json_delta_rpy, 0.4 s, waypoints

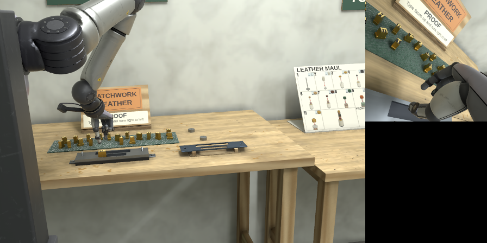R 399 -197 61, 2 0 -100, 91 -42 2, 15, tips 13 20 104, 13 60 106, 5 36 62, -8 34 56. Base. Camera -750 -312 435, 95 -12 -28, -14 -99 -3

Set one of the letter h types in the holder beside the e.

{"arm": {"position": {"x": 90.9, "y": 13.6, "z": 0.6}, "rotation": {"roll": -0.3, "pitch": 0.5, "yaw": -36.7}, "grip": 0.20, "thumb": {"thumb_x": -0.1, "thumb_y": -0.1, "thumb_z": 0.0}, "index": {"index_x": -0.1, "index_y": -0.1, "index_z": 0.0}, "middle": {"middle_x": -0.1, "middle_y": 0.1, "middle_z": 0.2}, "ring": {"ring_x": 0.0, "ring_y": 0.0, "ring_z": 0.1}}}
